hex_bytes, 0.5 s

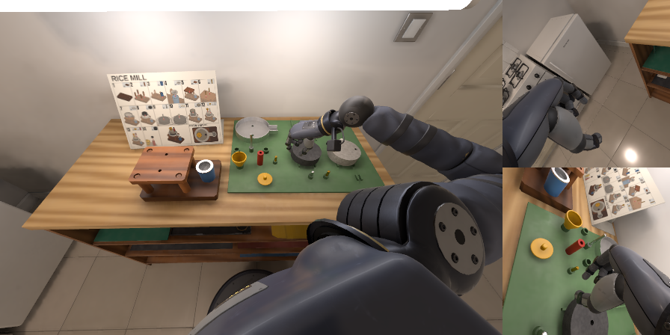R 157 425 411, 3 99 12, -89 -2 45, 11, tips 15 28 124, 15 65 126, 6 44 74, -10 40 66, -21 39 60. L -555 349 -145, 0 100 0, 89 0 -46, 37, tips 15 -11 124, 15 -83 125, 6 -44 74, -10 -40 66, -21 -39 60. Base. Head -34 52. Camera 550, 0 78 62, 100 0 0

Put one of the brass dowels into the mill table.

6E22999428079235FCE298008008008008008008008008008008008008008008008008008008008008009CA800800800800800800800800800800800800800800800800800800800800
